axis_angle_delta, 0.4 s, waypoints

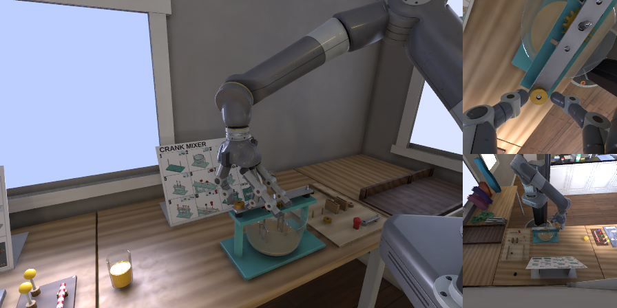R 285 474 1003, -3 -5 -100, -48 -87 5, 35, tips 0 -31 176, 30 125 157, 0 28 178, -30 125 157. Base. Camera -318 446 1342, 94 8 -32, 9 -100 1

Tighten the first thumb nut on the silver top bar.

position: 0.0 0.0 0.0; rotation: -0.01 0.02 -1.00 2.0; gripper: 2.5; thumb: 0.0 0.5 0.0; index: 0.0 -0.1 0.0; middle: 0.0 -0.5 0.0; ring: 0.0 0.0 0.0
base: 0.0 0.0 0.0
